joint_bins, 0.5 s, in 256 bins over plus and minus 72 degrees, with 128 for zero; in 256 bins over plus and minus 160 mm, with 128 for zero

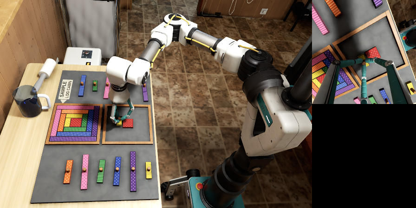R joints 87 51 -85 118 85 -91 -55, 545 -196 53, -1 1 -100, -52 85 1, 9, tips 0 -11 199, 9 5 199, -11 6 199. Torso joints 288. Base. Camera 530 456 953, -13 -63 -77, -99 7 11

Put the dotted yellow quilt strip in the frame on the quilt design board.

126 129 127 129 126 129 128 0 128 128 128 129 128 128 129 128 128 128 128 128 128
